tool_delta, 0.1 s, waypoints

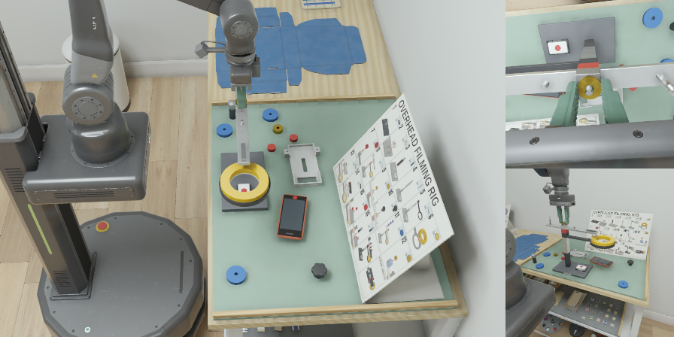R -34 998 1102, 0 100 0, -4 0 100, 25. Base. Camera 1285, -1 75 66, 100 1 0

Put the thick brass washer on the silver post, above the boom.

R500500505500500500475 B500500500
